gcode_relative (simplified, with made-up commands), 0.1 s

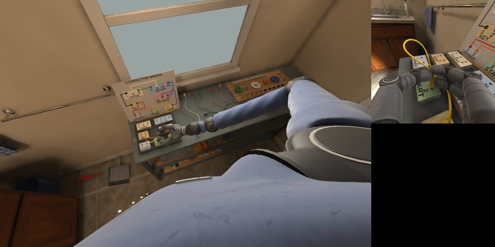R 550 13 934, 31 86 -41, 94 -34 0, 0, tips 0 -12 160, 15 4 160, -15 13 161. Base. Head -19 58. Camera 120 -30 1734, 49 -17 -85, -33 -94 0

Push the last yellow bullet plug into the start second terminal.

G91 G1 X-1.3 Y-3.9 Z-2.6
M100 (thumb) 0.0 2.0 -2.0
M100 (index) 0.0 -1.0 -1.9
M100 (middle) 0.0 -2.0 -2.0
